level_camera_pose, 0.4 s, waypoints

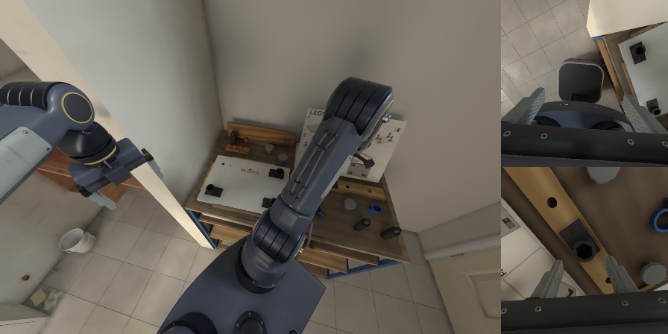R 373 613 446, 0 100 0, -69 0 -73, 60. L -285 361 214, 0 100 0, 69 0 73, 110. Base. Head -46 52. Camera 727, 0 79 61, 100 0 0
R593653361500600500431500427060 L429590303500600500569500573110 B500500500 E500500

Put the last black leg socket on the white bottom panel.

R593669361501600500431500427060 L429590304
